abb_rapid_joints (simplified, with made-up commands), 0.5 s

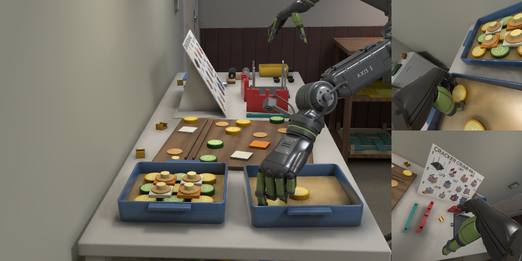R joints 113 7 -87 103 -103 94 -85, 420 71 1117, 0 0 -100, 100 0 0, 96, tips 15 -12 123, 21 106 124, 4 106 125, -13 107 122, -28 104 102. L joints 57 106 -90 59 95 -35 33, 185 853 914, 0 -1 -100, -31 -95 0, 27, tips 16 -18 124, 15 -75 125, 6 -45 64, -10 -42 58, -22 -41 52. Torso joints 413. Base. Camera -110 1729 1367, 45 -84 -31, -88 -47 -2
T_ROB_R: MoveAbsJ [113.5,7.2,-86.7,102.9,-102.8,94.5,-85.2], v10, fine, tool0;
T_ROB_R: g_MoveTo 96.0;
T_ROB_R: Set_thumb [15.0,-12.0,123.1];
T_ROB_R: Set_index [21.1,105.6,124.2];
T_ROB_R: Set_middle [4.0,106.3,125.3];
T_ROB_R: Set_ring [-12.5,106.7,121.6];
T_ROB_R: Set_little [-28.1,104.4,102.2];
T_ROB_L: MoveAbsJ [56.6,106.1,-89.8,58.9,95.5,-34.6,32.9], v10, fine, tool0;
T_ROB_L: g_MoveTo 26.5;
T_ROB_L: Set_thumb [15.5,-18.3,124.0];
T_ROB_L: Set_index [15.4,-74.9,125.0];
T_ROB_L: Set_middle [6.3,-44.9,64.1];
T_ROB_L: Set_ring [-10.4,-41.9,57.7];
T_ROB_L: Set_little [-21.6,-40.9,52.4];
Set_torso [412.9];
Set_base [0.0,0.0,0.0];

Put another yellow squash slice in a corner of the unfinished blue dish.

T_ROB_R: Set_thumb [14.9,-12.0,123.1];
T_ROB_L: MoveAbsJ [56.4,106.3,-89.0,59.2,94.8,-35.2,33.3], v10, fine, tool0;
T_ROB_L: g_MoveTo 30.0;
T_ROB_L: Set_thumb [15.5,-15.5,124.2];
T_ROB_L: Set_index [15.3,-77.9,125.1];
T_ROB_L: Set_middle [6.3,-45.0,64.1];
T_ROB_L: Set_ring [-10.6,-42.1,57.5];
T_ROB_L: Set_little [-21.2,-40.9,52.2];
